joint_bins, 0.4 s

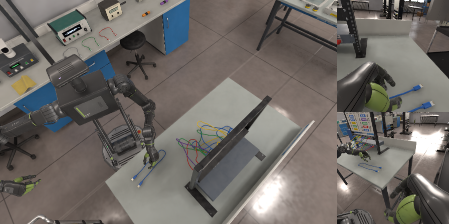R joints -44 83 55 90 -45 88 160, 333 -418 290, -34 54 -77, 85 53 0, 14, tips 15 26 124, 15 68 126, 7 43 74, -10 41 65, -22 39 60. L joints 6 22 -11 118 24 -65 57, 489 148 94, 23 -61 -76, -93 -36 0, 15, tips 15 -26 124, 15 -67 125, 6 -44 74, -10 -40 66, -21 -39 59. Torso joints 447. Base. Camera 856 199 1322, -47 18 -87, 45 89 -6

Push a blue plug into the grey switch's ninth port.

128 128 128 128 128 128 128 37 128 128 128 128 128 128 128 128 128 128 128 128 128 128 128 137 96 106 97 80 142 145 38 128 128 128 128 128 128 128 128 128 128 128 128 128 128 128 128 128 128 128
